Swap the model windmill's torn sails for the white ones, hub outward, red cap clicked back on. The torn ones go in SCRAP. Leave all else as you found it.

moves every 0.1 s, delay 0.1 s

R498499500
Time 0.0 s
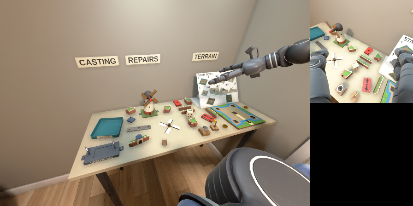C531 R586545387438552560568496573152t500408677i515590678m485590678e683564258 E463531

B500502497
B499507490
B499515481
B499522471
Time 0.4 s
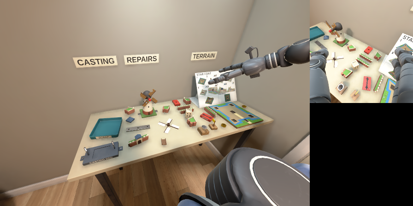C532 R586545387438552560568496573152t500408677i515590678m485590678e682564258 E463531

B499529462
B498536453
B498542444
B498548437
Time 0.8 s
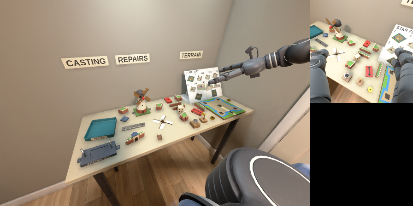C532 R585545387438551560568496573152t500408677i515590678m485590678e683564263 E463531

B499552431
B499556426
B499559422
B499562419
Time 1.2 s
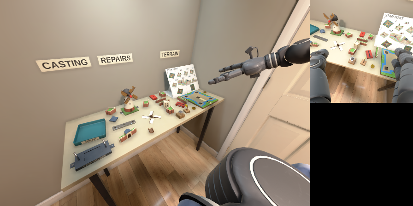C531 R586545387438551560568496573152t500408677i515590678m485590678e683564266 E463531

B499563417
B499563417
B499562418
B499560420
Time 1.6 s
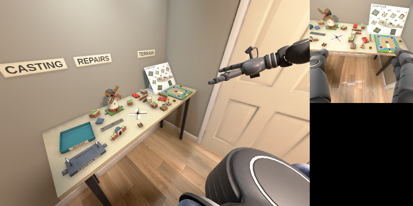C531 R586545388438551560568496573152t500408677i515590678m485590678e683564266 E463531

B499558423
B498555428
B498551433
B499545441
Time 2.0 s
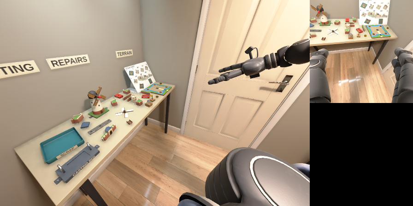C531 R586545388438551560568496573152t500408677i515590678m485590678e683564265 E463531

B499540448
B498534456
R499499500 B498527465
B499519474
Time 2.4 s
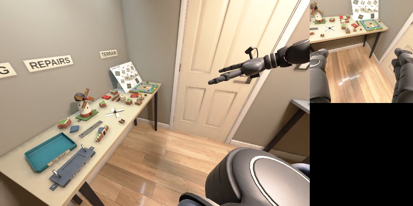C531 R586545388438551560568496573152t500408677i515590678m485590678e684565262 E463531

B500512484
hold
hold
hold
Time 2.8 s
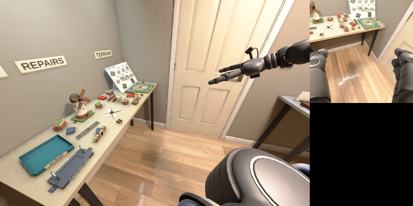C531 R586545388438551560568496573152t500408677i515590678m485590678e683565259 E463531

hold
hold
hold
hold
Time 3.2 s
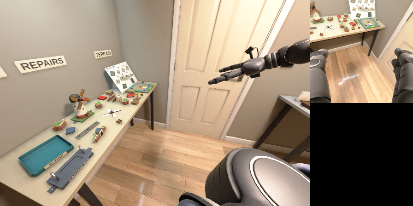C531 R586545387438551560568496573152t500408677i515590678m485590678e683564258 E463531

hold
E503500
E521500
E552500
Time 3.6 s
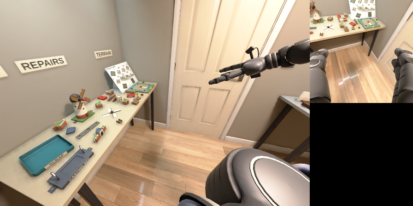C531 R586545387439551560568496573152t500408677i515590678m485590678e683564258 E463531

E585501
E607501
E611501
E595500
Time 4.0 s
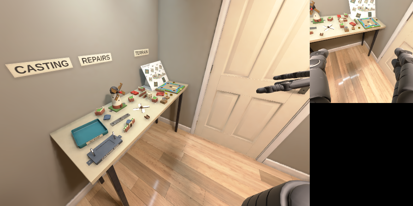C532 R636545348463551577589496545152t500408677i515590678m485590678e682564194 E483531

E562500
hold
hold
hold
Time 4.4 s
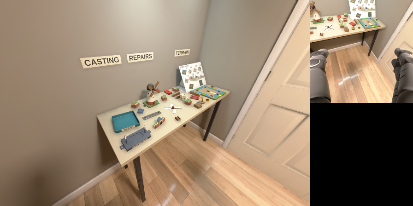C531 R663545308485551584598496520152t500408677i515590678m485590678e666564146 E499531

hold
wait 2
R497499505500501502500t500503500i500497500m500497500
R496499511500502504500t500512500i500489500m500489500
R495500521500502508500i500488500m500488500
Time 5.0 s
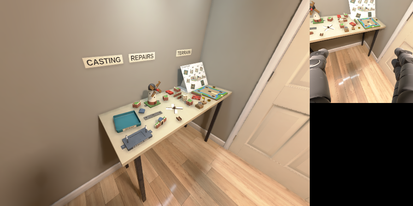C531 R663545307485551585598497519152t500409677i515589678m485589678e666564146 E499531

R493501528500503512500t500510499i500489499m500489499
R491502536500505515500t500508499i500490499m500490499
R489502541500506517500t500507500i500489500m500489500e521506531
R486503545500506518500t500506500i500488500m500488500e523505535
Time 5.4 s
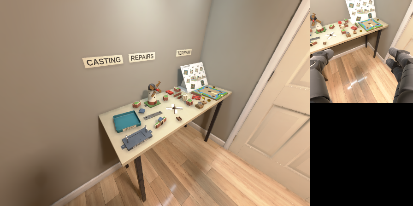C531 R661546318481549585598513514128t500423677i515574678m485574678e672565154 E499531

R484504546500505518500t500506500i500488500m500488500e521505535
R482504547499505517500t500507500i500488500m500488500e518503535
R481505547499505517500t500508500i500488500m500488500e518501536
R478507547499505517500t500509500i500488500m500488500e516501535
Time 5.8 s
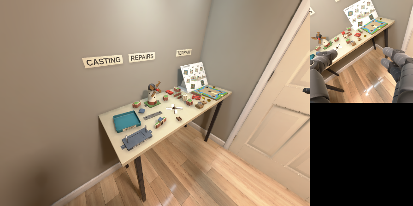C532 R656547335476545586593536507108t500430677i515561678m485561678e682566170 E499531

R476509547499505518500t500509500i500488500m500488500e515501535
R475509547499505517500t500509500i500488500m500488500e514499536
R473510546499504517500t500509500i500488500m500488500e513498536
R470511545499504517500t500509500i500488500m500488500e511497535
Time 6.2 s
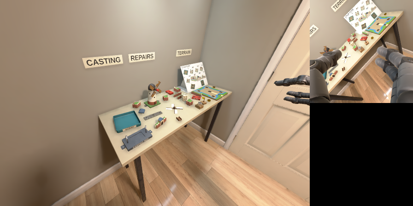C532 R645551357471540587579561499081t500442677i515545678m485545678e689565187 E499531

R469512543499504516500t500511500i500488500m500488500e510498536
R467512541498503516500t500512500i500495500m500495500
R466512540498503516500t500512500i500495500m500495500
R465513538498503516500t500512500i500496500m500496500
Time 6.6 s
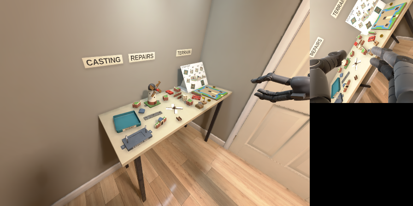C532 R633557376466535587561579493055t500455677i515532678m485532678e694563205 E499531

R463514537498503516500t500508500i500499500m500499500
R461515535498502515500t500510498i500491498m500491498
R460515533498502515500t500503500i500499500m500499500
R458514531497502516500t500510497i500493498m500493498
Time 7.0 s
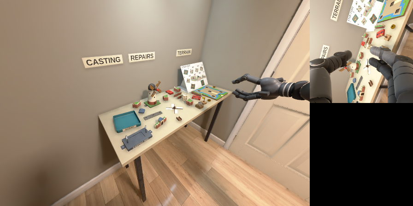C532 R619562390462531587544589488041t500466677i515529678m485529678e697560222 E499531

R457515530497502516500t500501501i500503501m500503501
R455515528497502516500
R454515526497501516500
R453514523496501516500
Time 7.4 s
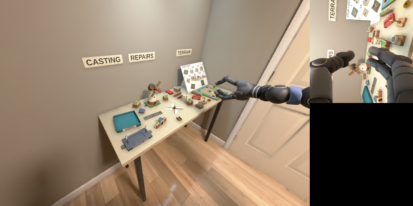C532 R600570406457525587519596481033t500471676i515527678m485527678e697559242 E499531

R452516522496501516500
R452515520496501517500e492503544
R451514518495501517500e491504544
R451513515495500517500e490505543
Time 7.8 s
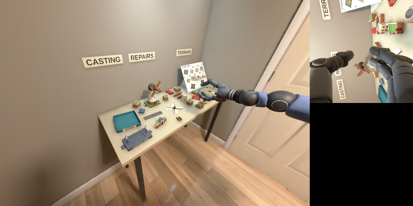C532 R580577416453520586495597474035t500470677i515528678m485528678e694560262 E499531

R451514513495500518500
R452512512495500518500
R452511509494500518500
R453510507494499518500
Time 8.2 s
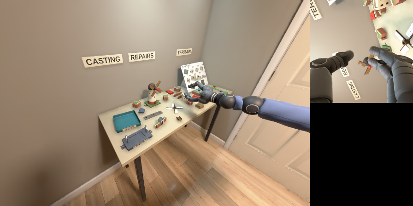C532 R562581421449515585473591468035t500470677i515528678m485528678e689563281 E499531

R454509505494499517500e484514535
R455509503494499517500e484513533
R457508502494498517500e483514531
R459507501493498517500
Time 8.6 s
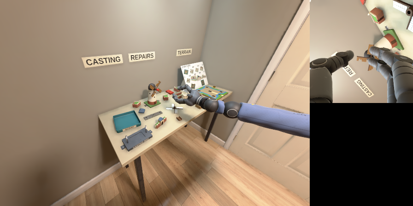C532 R540587425444509583449575458035t500470677i515528678m485528678e682568297 E499531

R461506500493498517500
R463505502494498515500
R466503505495498513500
R472501508497499509500e483512522
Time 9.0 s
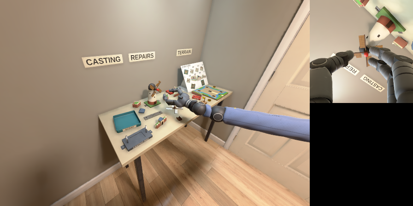C532 R524590426441503580434556449035t500470677i515528678m485528678e674576309 E499531

R479502509498499506500e486506518
R486500509e490505512
R491498507e493503508
hold
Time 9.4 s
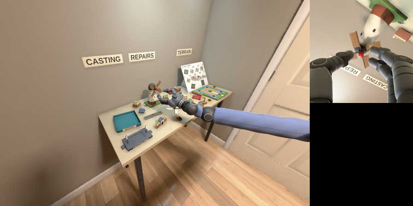C532 R514591430439500579430547446035t500470677i515528678m485528678e667579317 E499531

R498498500
hold
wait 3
R499498498
R498497498
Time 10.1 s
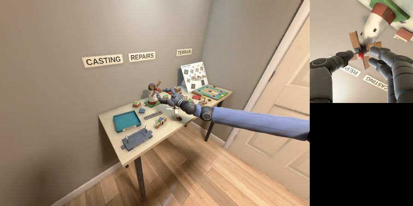C532 R514591431439500579430547446035t500470677i515528678m485528678e667579318 E499531

hold
hold
hold
R495495506t500505500i500495500m500495500
R491492513
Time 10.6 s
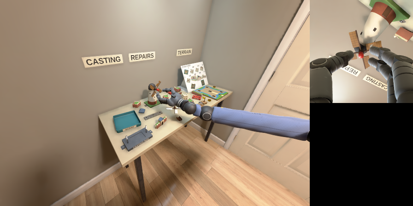C532 R513591431439500579430547446035t500470677i515528678m485528678e667579318 E499531

R488493516t500506500i500495500m500495500
R489496514t500505500i500495500m500495500
R491497509t500505500i500495500m500495500
R494498505t500505500i500495500m500495500
